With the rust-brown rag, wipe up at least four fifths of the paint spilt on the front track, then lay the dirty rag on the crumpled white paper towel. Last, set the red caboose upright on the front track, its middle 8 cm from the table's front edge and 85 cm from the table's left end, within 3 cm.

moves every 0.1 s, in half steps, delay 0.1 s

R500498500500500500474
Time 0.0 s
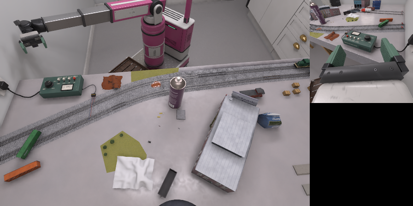C559 R330665439554507416417488446094e323666494

R513500496
R532500488502502501500
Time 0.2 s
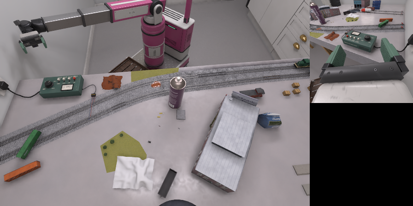C559 R330665439554507416417488446080e323666494

R553502482507506502500
R570504477509508503500
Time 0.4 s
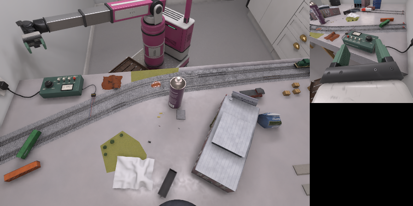C559 R334665438553508415416488447068e326666494

R586508472512510505500
R597510467514512506500
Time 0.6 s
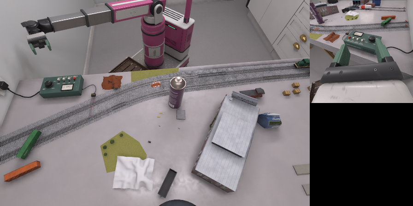C559 R345666434549514414414490450068e340664492

R602512465518514505500
R603512467520516504500
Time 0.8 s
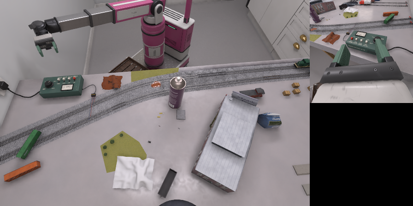C559 R353667431545519413413490452068e346664490

R601514468520518504500
R601516468521520506500
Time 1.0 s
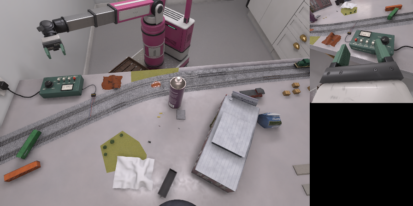C559 R367669427538528412409493459068e366661487

R601516468523520506500
R599518468524520503500
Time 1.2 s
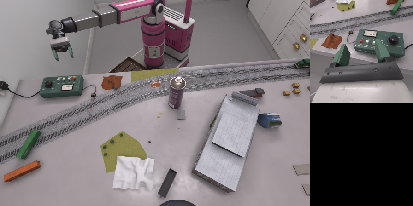C559 R378671423530536412406494466068e379660484

R599520468523520501500
R599522468521520502500
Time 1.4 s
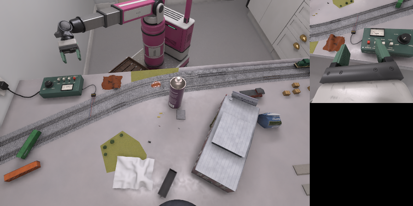C559 R386673421525542413405495471068e386659483

R599524468521518502500
R600526470521518500500
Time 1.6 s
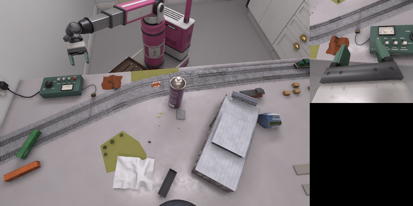C559 R397676417518549415403497478068e399658479

R598530471519516501500
R598534471518516499500
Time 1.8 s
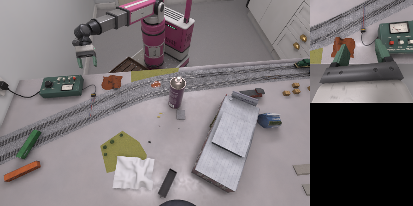C559 R408679414512556418401498484068e411658476

R592540472516514499500
R586546474512512498500
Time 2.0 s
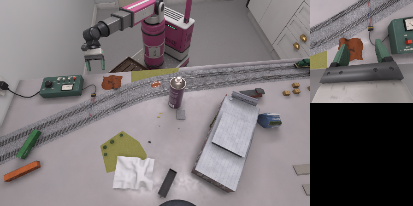C559 R421684410506562422400499491068e428660470

R569550479508508500500
R550550485
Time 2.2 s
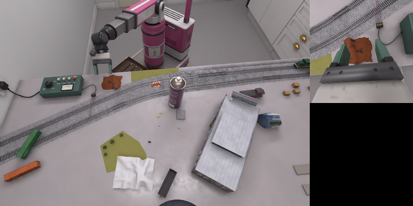C559 R428688408504564424400500494068e432662468

R531542491502500499500
R513530496
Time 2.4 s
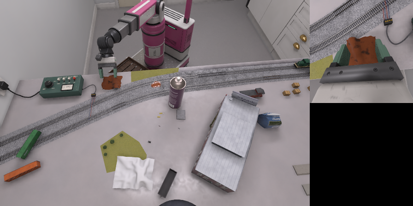C559 R433694406504565424400499495068e438667466

R504520499
hold
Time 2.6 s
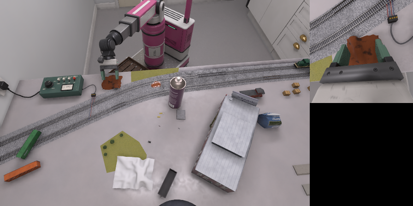C559 R434697406504565424400500495068e440671466

hold
hold
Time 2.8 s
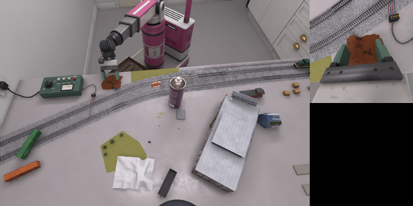C559 R434698406504565424400500495068e440671466

hold
hold
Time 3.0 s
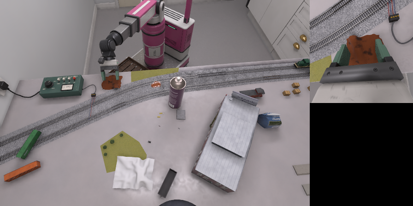C559 R434698406504565424400500495068e440671466

R496496501
hold
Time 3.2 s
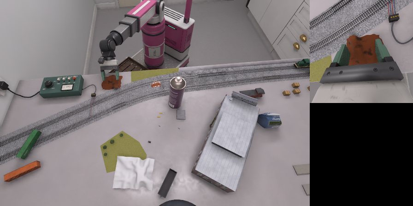C559 R434698406504565424400500495068e440671466

hold
hold
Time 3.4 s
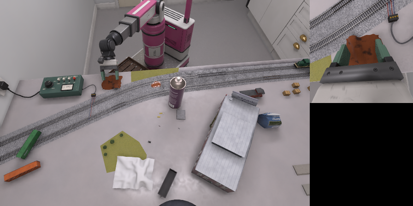C559 R433697406504565424400500495068e439671466

R498500501
R498506501
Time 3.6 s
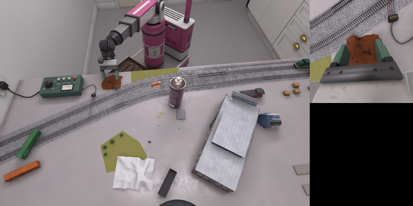C559 R433697406504565424400500495068e439671466

R500510500
R500510500
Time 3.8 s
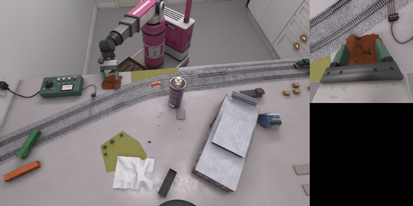C559 R433698406504565424400500495068e439671466

R498508501
R498510501
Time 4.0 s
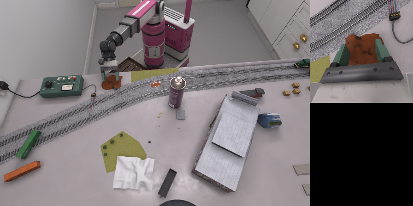C559 R433700406504565424400500495068e439673466

R500510500
R500510500
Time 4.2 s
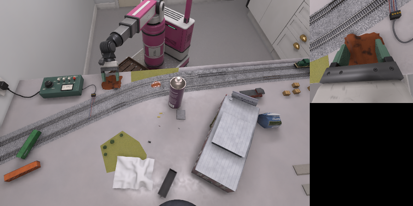C559 R433701406504565424400500495068e439673466

R498510501
R498510501
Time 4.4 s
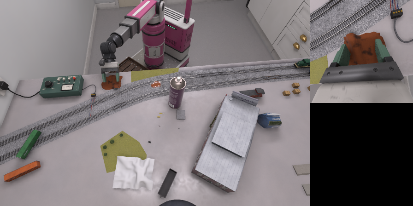C559 R433702406504565424400500495068e439674466

R498510501
R498498501
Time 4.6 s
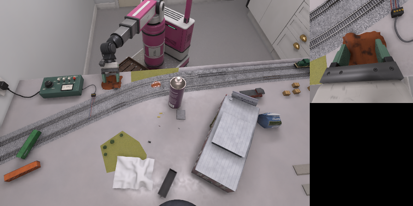C559 R433703406504565424400500495068e439675466

hold
hold
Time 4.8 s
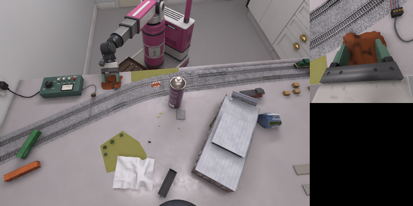C559 R433703406504565424400500495068e439675466

hold
hold
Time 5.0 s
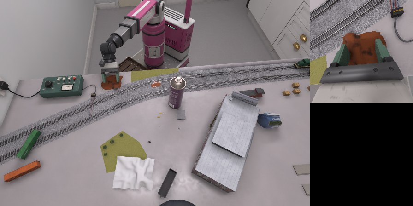C559 R433703406504565424400500495068e439675466

hold
R500500500
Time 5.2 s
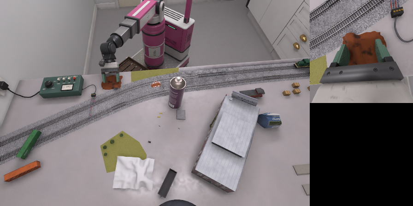C559 R433703406504565424400500495068e439675466

hold
hold
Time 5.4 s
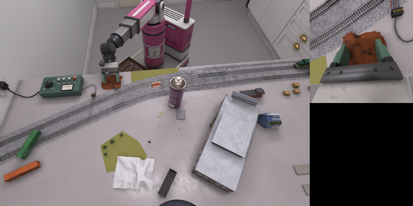C559 R433703406504565424400500495068e439675466

R499500498500500500490
R499500498500500500490
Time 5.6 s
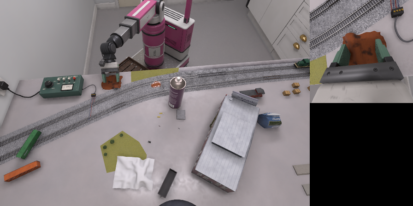C559 R433703406504565424400500495068e439675466

R498500501500500500490
R498500501500500500490
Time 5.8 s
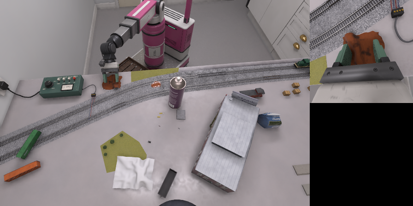C559 R433703406504565424400500495058e439675466

R498500501500500500490
R500500500500500500490
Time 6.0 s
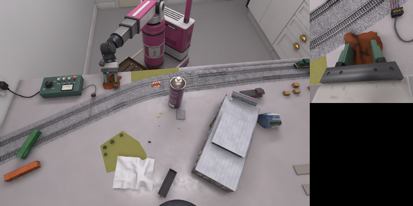C559 R433703406504565424400500495044e439675466

R500500500500500500490
R500500500502500499490
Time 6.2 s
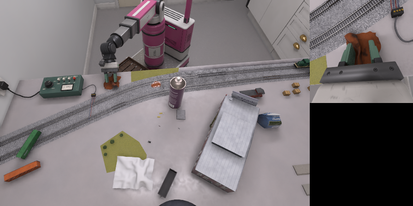C559 R433703406504565424400500495034e439675466

R498500501502500499490
R498500499500500500490
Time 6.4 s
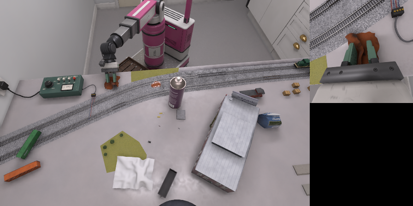C559 R433703406504566425400500495025e439675466

R498500499500500500490
R500500500500500500491
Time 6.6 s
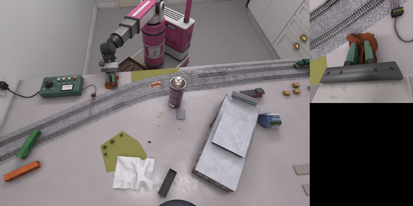C559 R433703406504566425400500495015e439675466

R500500500500500500493
R500500500500500500495
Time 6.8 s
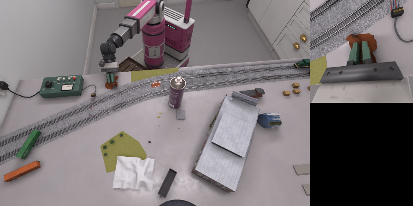C559 R433703406504566425400500495007e439675466

hold
hold
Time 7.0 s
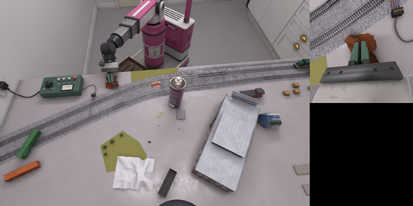C559 R433703406504566425400500495005e439675466

hold
hold
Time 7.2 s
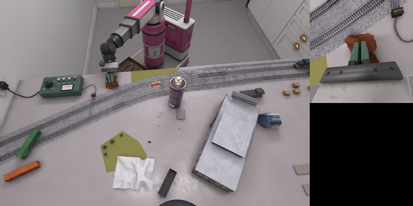C559 R433703406504566425400500495005e439675466

R498500501500500500490
hold
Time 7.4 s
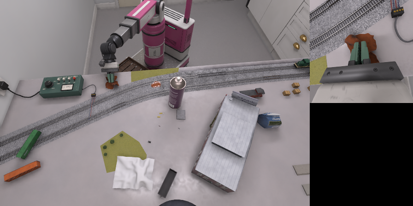C559 R433703406504566425400500495004e439675466

R498498501
R500486500
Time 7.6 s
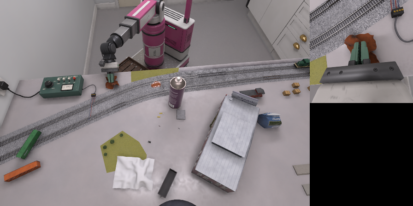C559 R433703406504565425400500495004e439675466

R504472499
R516456497
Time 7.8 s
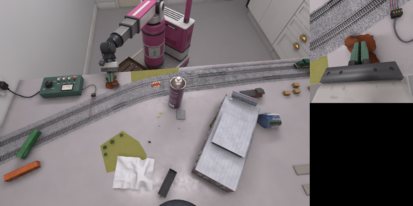C559 R434700406504566425400500495004e440673466

R530446497500498500500
R551440495500494500500
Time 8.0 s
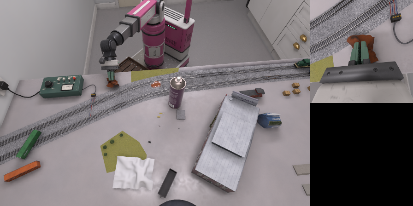C559 R436696406504566425400500495004e441671466

R571440493499490498500
R587448491499486498500
